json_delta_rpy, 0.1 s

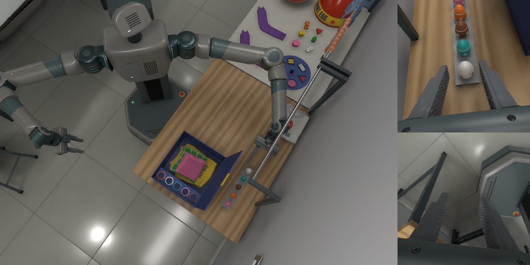R 419 -407 114, 0 34 -94, -100 1 0, 51. L 680 495 93, 51 -49 -71, -69 -72 0, 50. Base. Camera 907 132 1586, -29 7 -95, 18 98 1

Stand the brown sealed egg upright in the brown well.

{"left": {"position": {"x": 12.1, "y": -11.8, "z": -1.9}}}
